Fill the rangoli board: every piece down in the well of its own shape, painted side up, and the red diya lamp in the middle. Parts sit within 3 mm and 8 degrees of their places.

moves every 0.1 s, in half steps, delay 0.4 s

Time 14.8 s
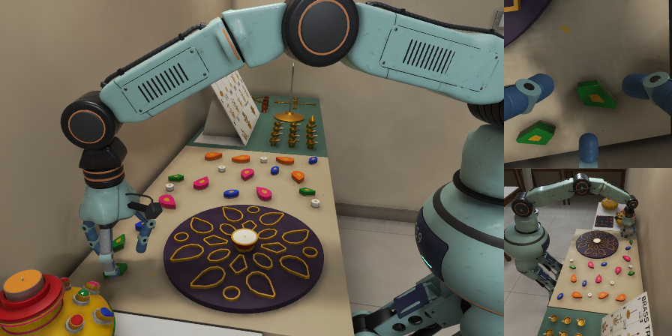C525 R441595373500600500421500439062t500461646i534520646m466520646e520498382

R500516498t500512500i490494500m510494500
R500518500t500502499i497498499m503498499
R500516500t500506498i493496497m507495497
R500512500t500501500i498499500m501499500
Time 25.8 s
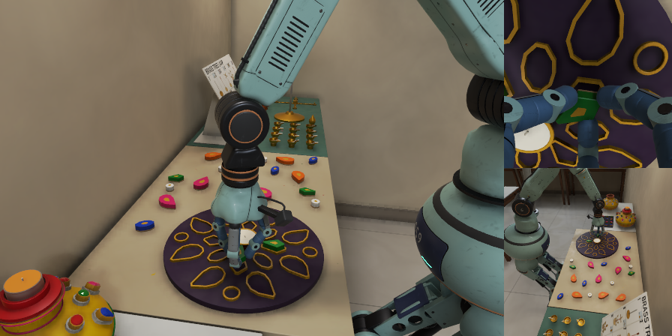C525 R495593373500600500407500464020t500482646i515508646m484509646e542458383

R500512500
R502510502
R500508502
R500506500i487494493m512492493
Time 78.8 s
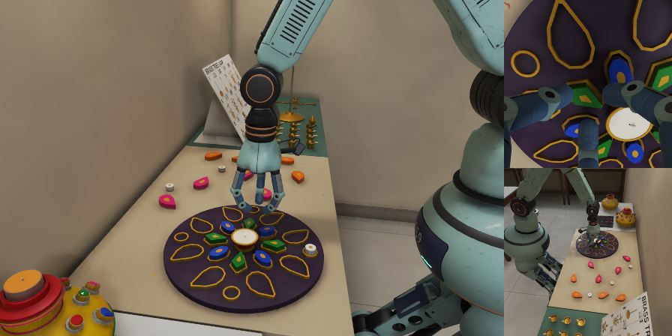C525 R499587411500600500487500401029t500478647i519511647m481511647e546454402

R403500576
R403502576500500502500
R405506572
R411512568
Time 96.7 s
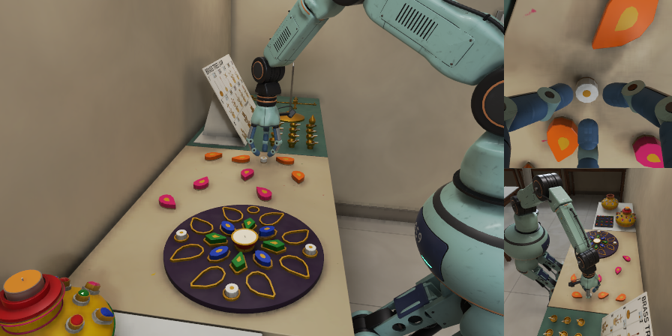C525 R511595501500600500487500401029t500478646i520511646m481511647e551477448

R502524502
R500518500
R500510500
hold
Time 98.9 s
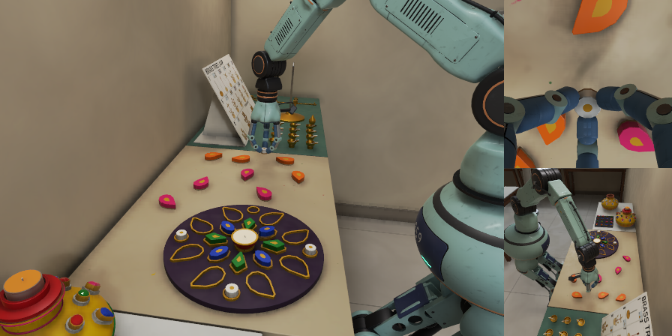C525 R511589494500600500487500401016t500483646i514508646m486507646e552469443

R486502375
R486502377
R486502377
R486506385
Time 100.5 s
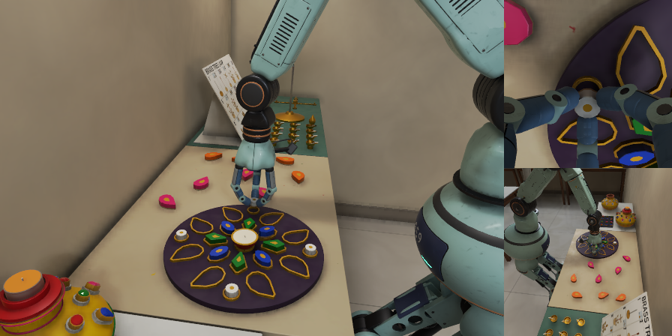C525 R503593423500600500487500401016t500483646i514508646m486507646e545456408

R500512500
R500510500
R500508500
hold
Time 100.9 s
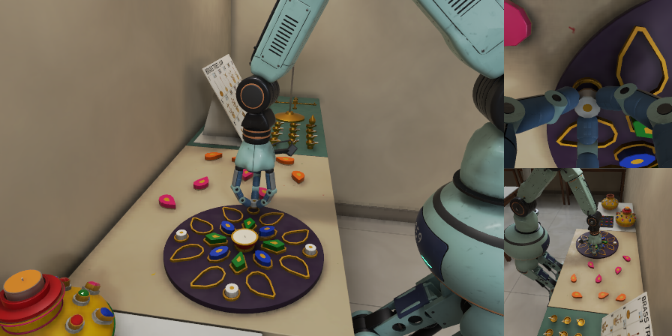C525 R503595423500600500487500401016t500483646i514508646m487507646e544458409

hold
hold
Rt500508497i491494496m509495495
Rt500503499i497498499m503498499
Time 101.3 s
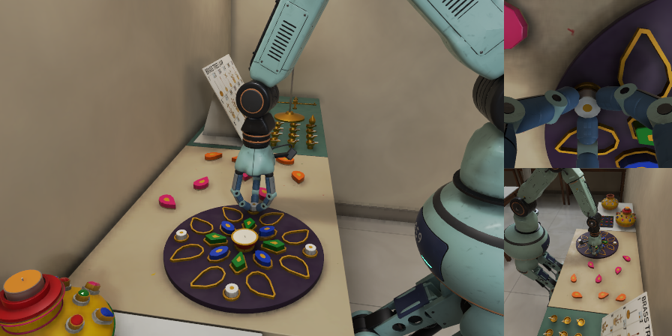C525 R503597423500600500488500401016t500483646i514508646m487507646e543459409

R500498500t500499500i501500500m499501500
R500494500t500497500i503501500m497502500
R500486500t500496500i503502500m497502500
R502476504
R507462519500506500500i502501500m497502500
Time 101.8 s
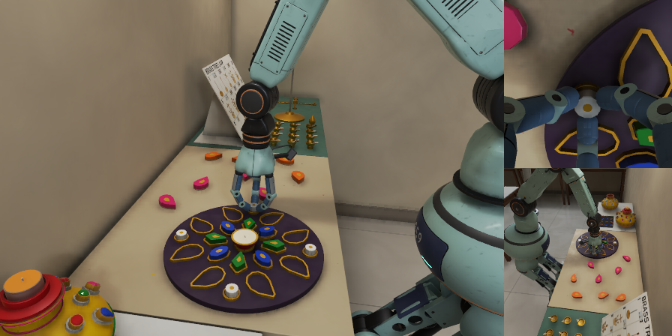C525 R503597423500600500488500401017t500483646i515508646m486507646e543459409

R514456537500516500500t500499500i502501500
R524468566500524500500t500499500
R534490587500530500500i501501500m499501500
R529518578500532500500m499501500
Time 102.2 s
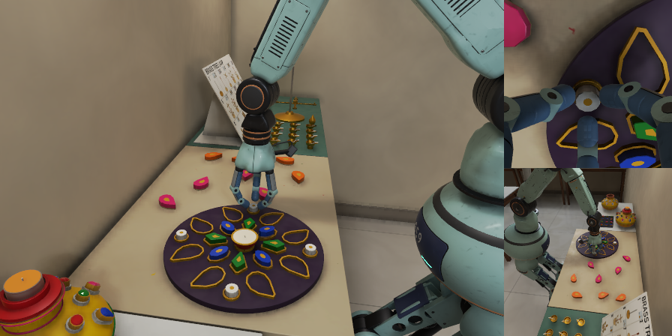C525 R503593424500600500487500401025t500479646i518510646m483509647e547455409

R520538557500532498500
R510538531500526498500
R503526510502518500500
R502512502502510500500
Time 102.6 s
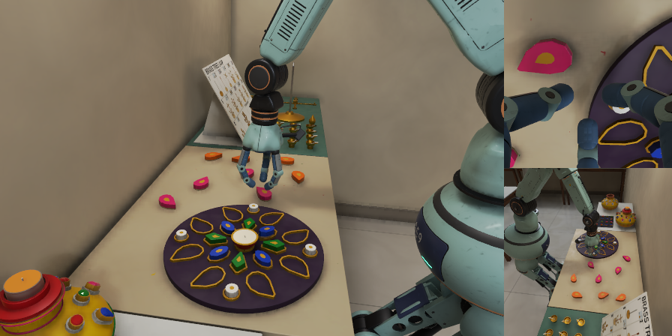C525 R509588439499600500468500405028t500478646i519511646m481511646e551454416

hold
hold
R500504498500496500500t500491500i508505500m492504500
R500506498
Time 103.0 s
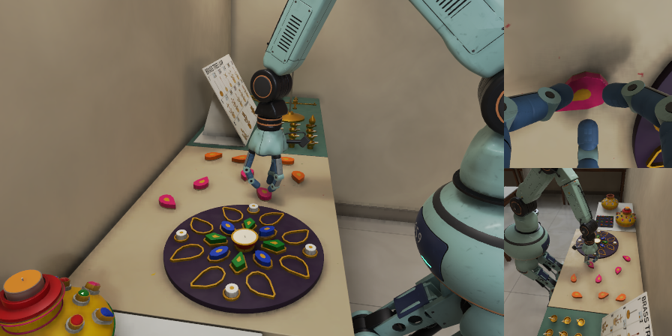C525 R511595445500600500452500412029t500478646i519511646m480511646e548458420

R502508500500498500500
R502510500500498500500m497502500
R500514500
R498516500
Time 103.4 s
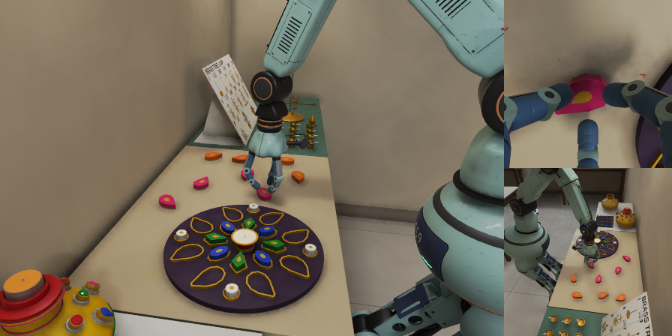C525 R511596444500600500453500412036t500474646i522513646m477513646e548458420

R500514500
R500510500
hold
hold
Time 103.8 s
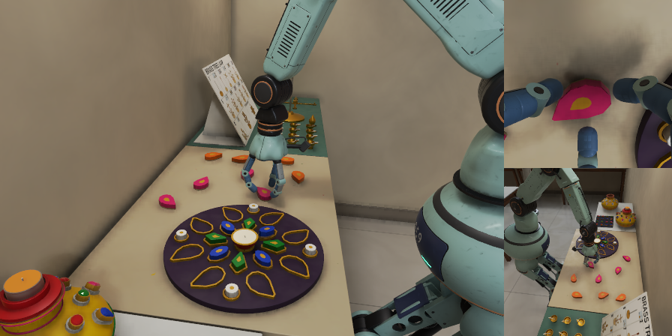C525 R511598444500600500454500411047t500469646i527516646m473515646e546460421

hold
R500502500t500504500i496498500m504498500
hold
R500502500t500504500m504498500
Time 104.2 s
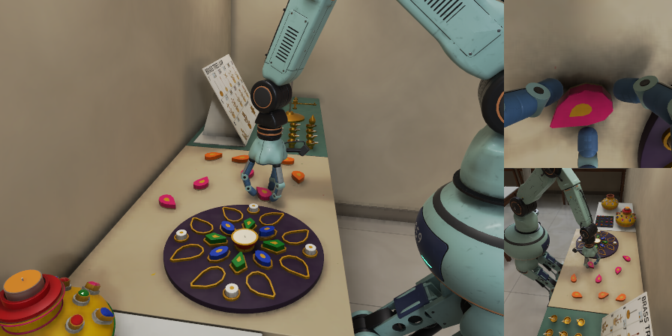C525 R511600444500600500454500411047t500469646i527516646m473516646e546461421

R500502500t500504500i496498500m504498500
Rt500504500i496498500m504498500
R500498500t500502500i496498500m501499500
R500488500t500502499i498498499m503498499
R500478498t500506497i493495496m509495496
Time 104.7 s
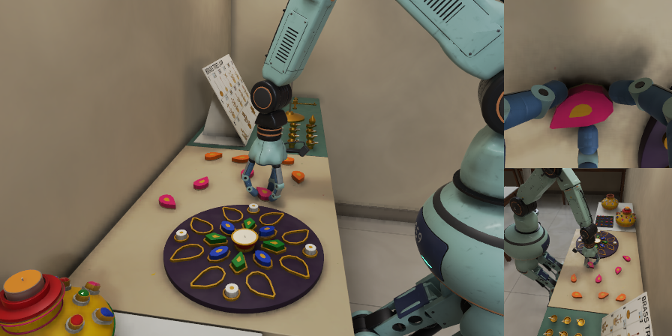C525 R511600444500600500454500411039t500473646i524514646m476514646e545461421

R495460492t500510496i489493494m513493494
R485446479500498500500t500507498i491495497m510494496
R467450450500496500500t500507498i492496497
R449464424500496500500
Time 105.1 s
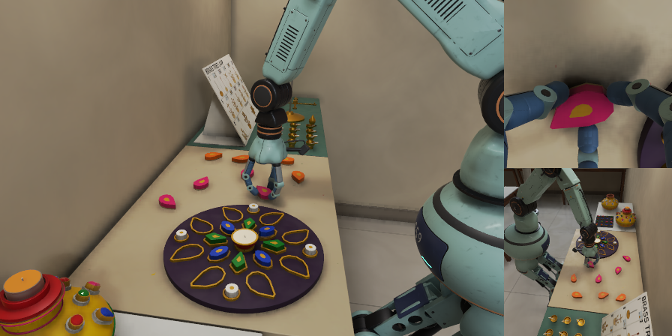C525 R511598444500600500453500411035t500474646i522513646m477513647e547459420

R438484412500496500500
R440502412498496500500
R451516426498496500500t500508497i490495496m511493496
R463526447500496500500t500509497i489494496m512492495
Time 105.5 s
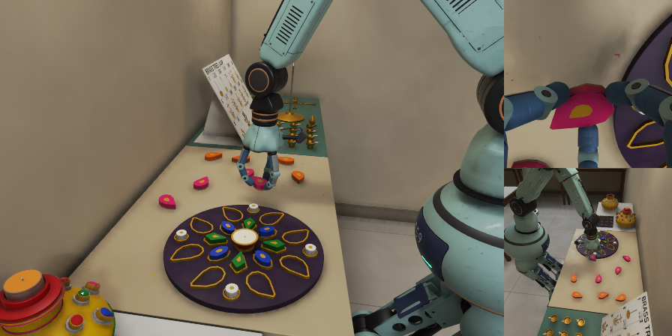C525 R504588434500600501455500411034t500475646i522512646m478513646e549454413

R478526468t500510496i488494495
R491522487498498502500
R498512498m513492494
R500504500
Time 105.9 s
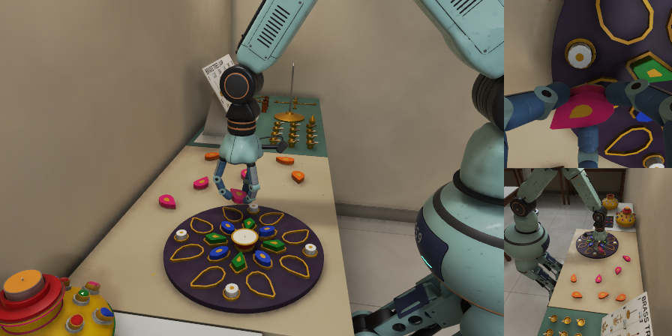C525 R494590419500600500458501409034t500475646i521512646m478513646e545457406

hold
hold
R500504502500496500500
R500508502
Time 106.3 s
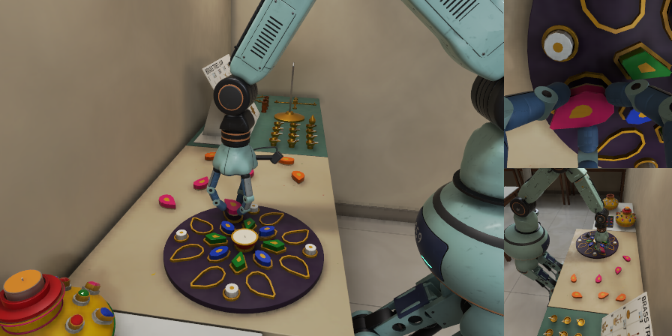C525 R492594416500600500459500409034t500475646i521512646m478513646e541460405

R500512500500498500500
R500512500
R500510500
R500508500
R500506500
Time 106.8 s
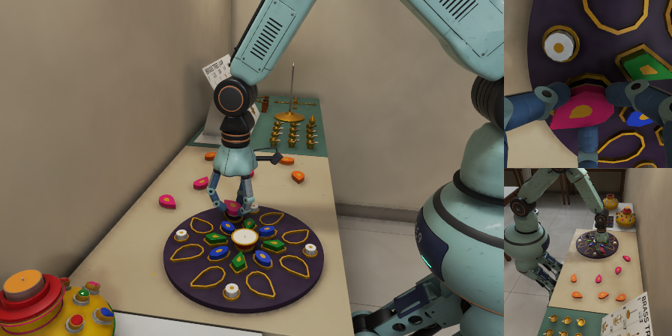C525 R492595417500600500460500408034t500475646i521512646m478513646e540461405

hold
hold
hold
R500498500t500505498i494497497m507496497
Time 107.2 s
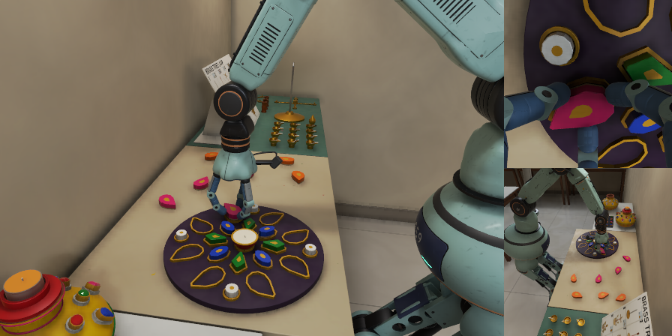C525 R492597417500600500461500408034t500475646i521512646m478513646e539462405

Rt500500501i499500500m501500500
R500496500t500498500i502501500m498501500
R500494500t500496500i504502500m497502500
R500488500
R498480500m498501500
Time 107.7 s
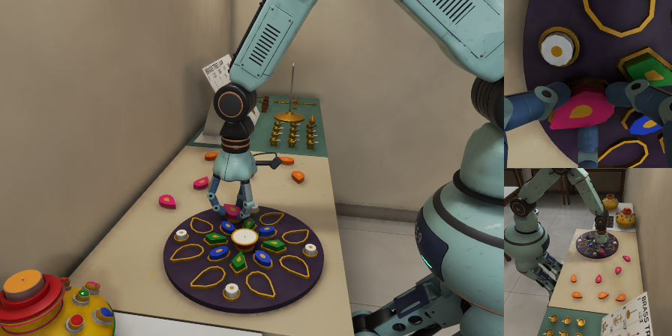C525 R492597417500600500461500408034t500475646i521513646m478513646e539462405

R486468505500504500500t500498500
R467462512500508500500i501501500
R438468522500514500500i501501501
R414480532500518498500
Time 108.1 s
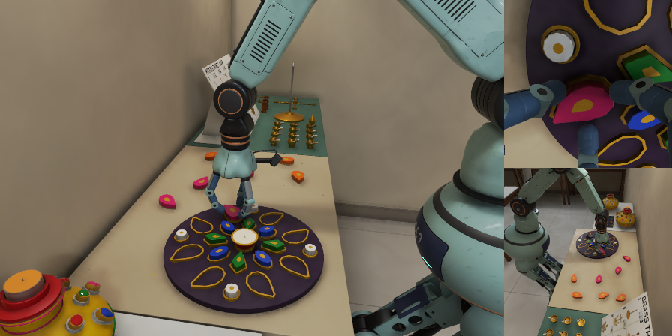C525 R491594417500600500461500408042t500471646i525515646m475515647e541461405

R399490537500520498500m499501500
R391498541500520500500
R397508539500520502500
R403516536500520502500
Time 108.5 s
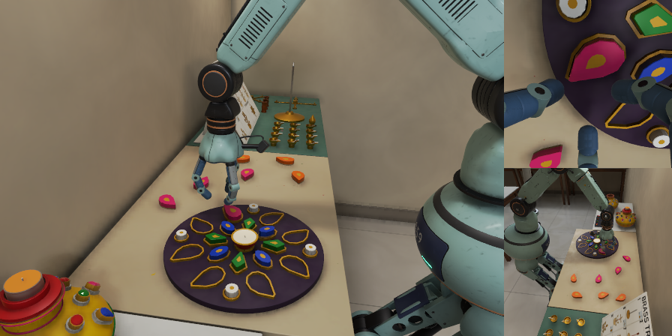C525 R482588420500600500454500411044t500470646i526515646m474515647e540461406

R424526527500520502500
R447534518502520502500
R471530510502516502500
R488522503500512502500
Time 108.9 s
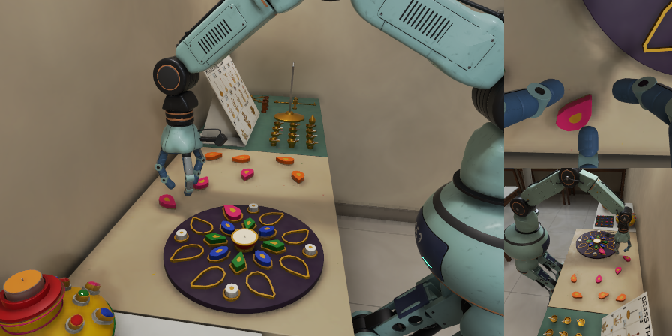C525 R459588429501600500440500420045t500470646i526516647m473516647e531476410

R496512500
hold
R500500500
hold
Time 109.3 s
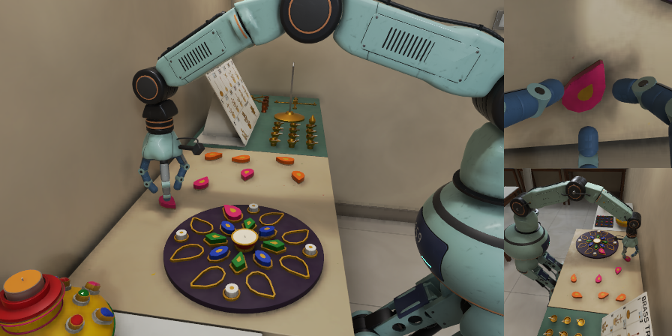C525 R449595432501600500430501429045t500470646i526516647m473516647e524494412

R500502500
R500512500500498500500
R500520500500496500500
R500522500
R500518500
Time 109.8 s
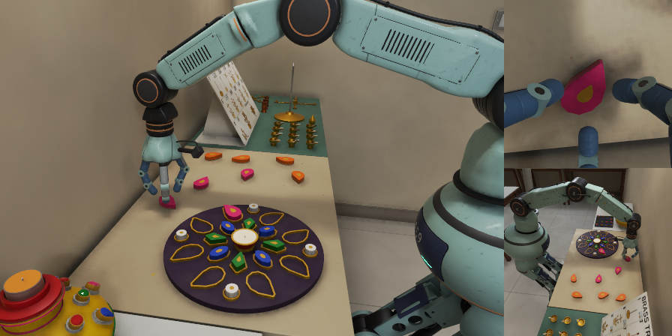C525 R449596432500600500429500430045t500470646i526516647m473516647e524494412

R500510500
hold
hold
Rt500504500i495497500m504497500
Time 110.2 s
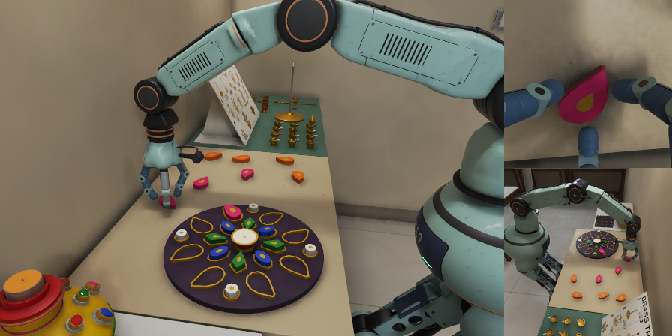C525 R449599432500600500430500428045t500470646i526516647m473516647e523496413

R500502500
Rt500504500i495497500m504497500
R500502500t500504500i495497500m505497500
Rt500502500i496498499m503498499
R500498500t500506498i491495496m508495497
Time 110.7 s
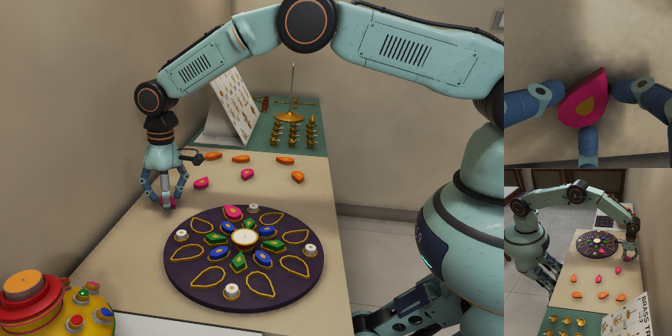C525 R449600432500600500430500428039t500472646i523514647m476514647e523497413

R500490500t500510496i487492493m513493494
R500478498t500511495i486491493m514492493
R507460490500502500500i488492494
R520448477m513492494
R539450453500504500500
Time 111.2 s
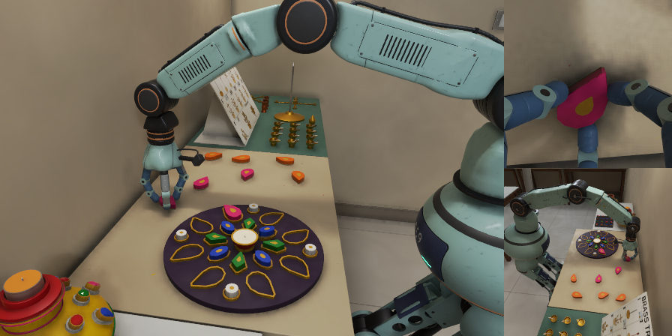C525 R449600432500600500430500428035t500474647i521513647m477513647e523496413

R559462428500506500500m512492495
R570478413
R574490407500504498500
R577498405500506498500
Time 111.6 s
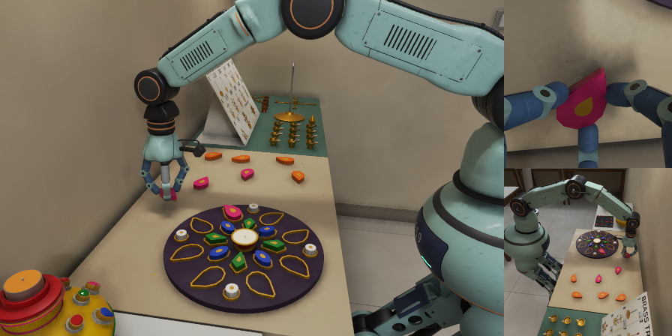C525 R452591429500600500429500429034t500474646i521512646m478513646e527484409

R577500405500506498500
R577500405498506498500
R577500405
R577500405500504498500
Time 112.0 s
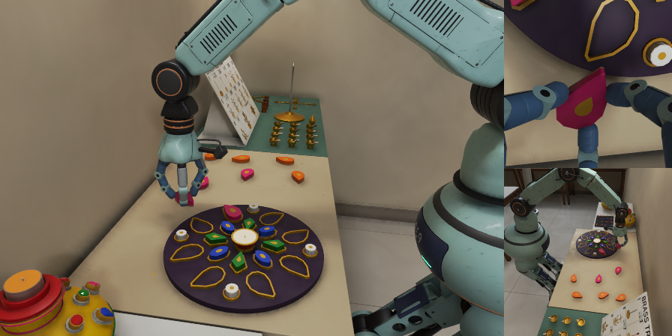C525 R467587409499600500427500432034t500474646i521512646m478513646e535467399

R574502407500506498500
R574504409
R570508415498504500500
R557518430498506500500
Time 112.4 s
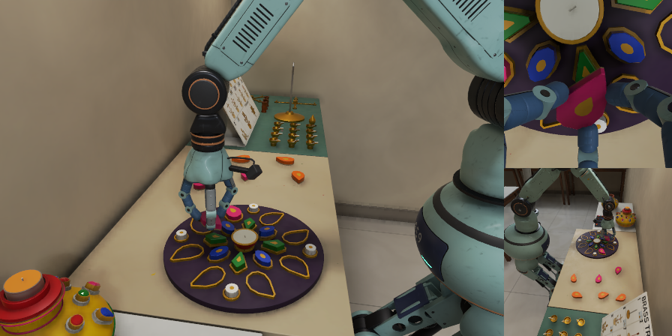C525 R484587388499600500424500434034t500474646i521512646m478513646e542458390

R542526449500506498500
R524526472500504498500
R511522487i488492494m511491494
R502512496
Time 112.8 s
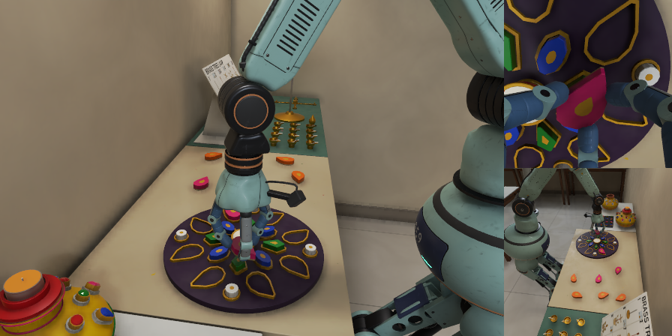C525 R498588371499600500422500437034t500474646i521512646m478513646e547454383

hold
hold
R498506500
R498510498500496500500
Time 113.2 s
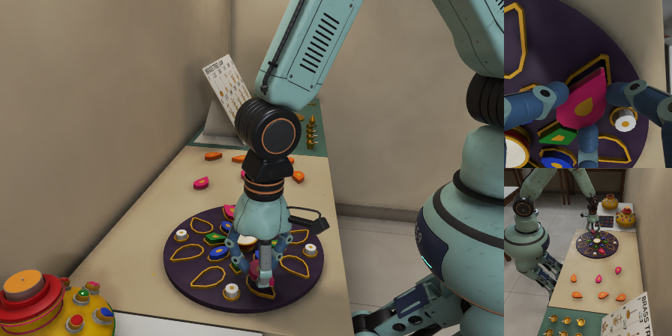C525 R505593363500600501420500440034t500474646i520512646m478512646e546455378

R498512498
R500512500i489492495
R500512500
R500508500
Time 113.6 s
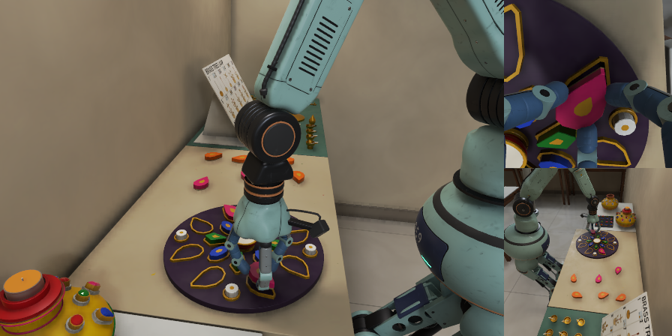C525 R504594363500600500420500440034t500474646i520512646m478512646e545456378

R500504500
hold
hold
Rt500506498i495496498m506496498
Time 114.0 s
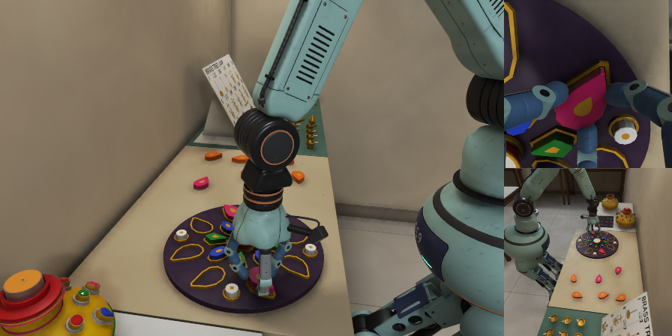C525 R504597363500600500421500438034t500474646i520512646m478512646e543458377

R500498500t500499500i499500500m501500500
Rt500498500i502501500m498501500
R500494500t500496500i503502500m496502500
R500488500t500497500i503502500
R500478502
R493466516i504502500m498501500
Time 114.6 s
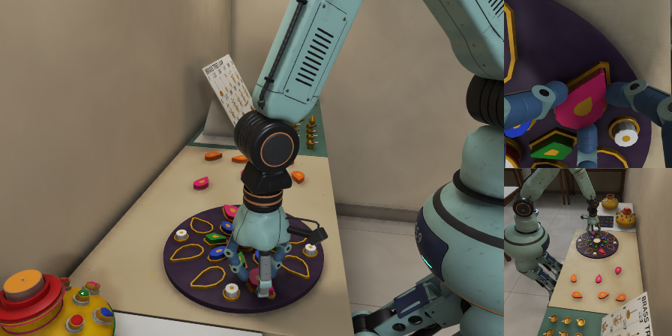C525 R504597363500600500421500438035t500473646i521512646m477512646e543458377

R485460537m499501500
R475468566m499501500
R466480592m499501500
R459490605t500499500
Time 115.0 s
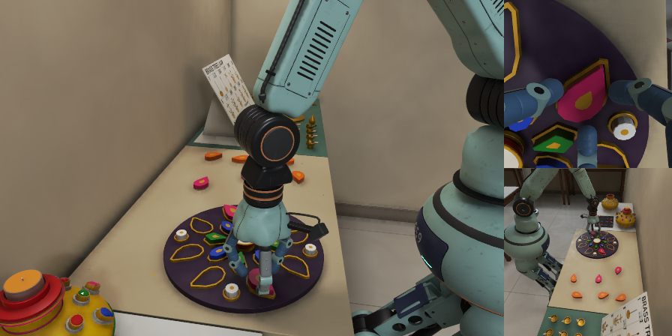C525 R504594363500600500421500438043t500469646i524514647m474514646e545456378

R456496611500500500500
R458500611
R458500613
R456500611
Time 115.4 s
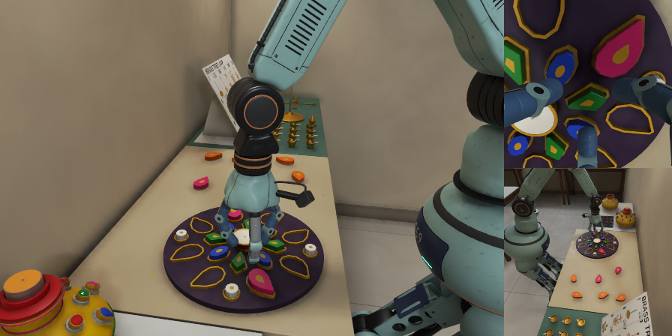C525 R498587379500600500421500438047t500469646i527516646m473515646e546453388

R456500613
R458502611
R456502613502498502500
R456500613
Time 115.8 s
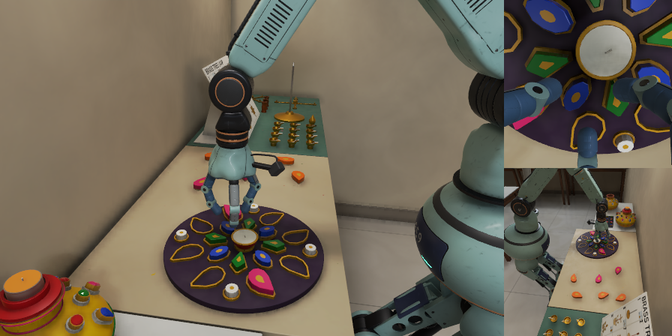C525 R488587404500600499421500438048t500468646i527516646m472515646e542458400

R458500611
R459506605500500500500
R461514600
R471526578
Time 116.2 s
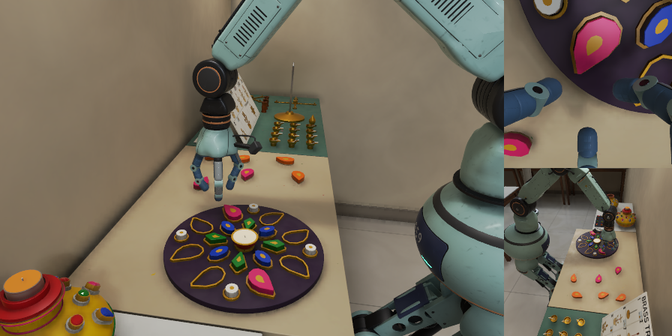C525 R479587429500600500422500437048t500468646i527516646m472515646e538466412

R480532555
R488532531
R495524512
R498512502
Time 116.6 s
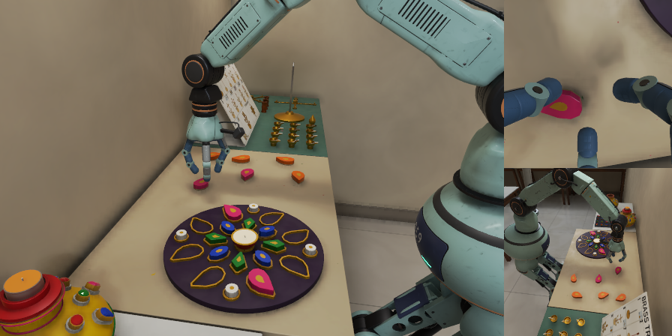C525 R470589452501600499422500438048t500468646i527516646m472515646e534478423

hold
R500500498
hold
R500502498
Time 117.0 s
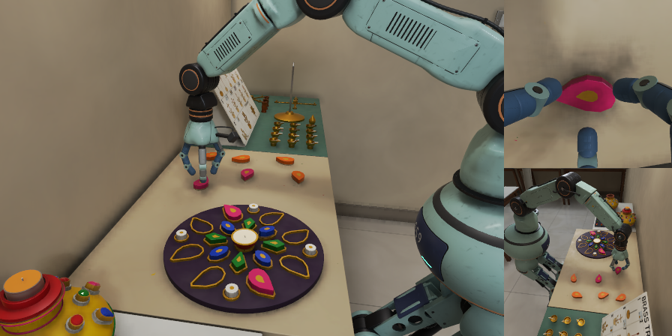C525 R468595458500600499422500437048t500468646i527516646m472515646e532483426

R500510500500496500500
R500520500500494500500
R500522500
R500516500
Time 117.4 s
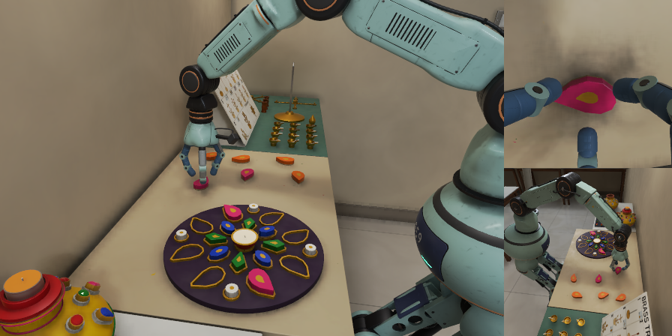C525 R468595458500600500422500437048t500468646i527516646m472515646e532484426

R500510500
hold
hold
hold
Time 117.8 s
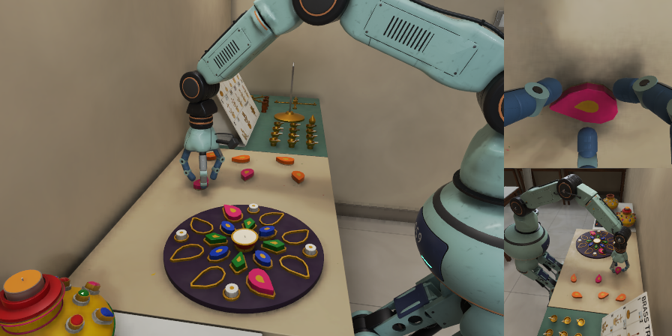C525 R468600458500600500424500435048t500468646i527516646m472515646e531486426

Rt500504500i496498500m504498500
R500502500
Rt500504500i496498500
R500502500t500504500i496498500m504498500
R500500500t500504500i496498500m504498500
R500498500t500504500i499499500m501500500
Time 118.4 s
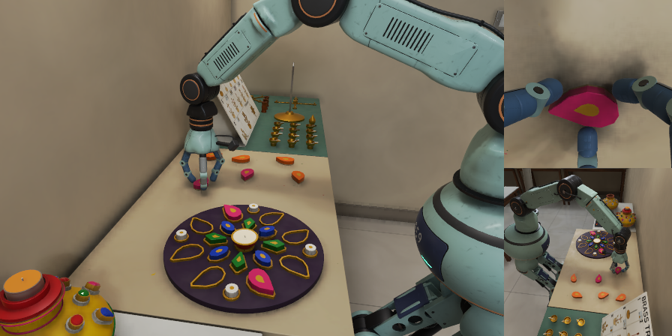C525 R468600458500600500424500435044t500470646i526515646m474515646e531486426

R500490500t500502499i497498499m503499499
R502480498t500506497i491495496m509495496
R507462492500504500500t500509496i486492494m514492494
R515448483500508500500i486492494m514492494
R537450460500512500500t500509497i486493494
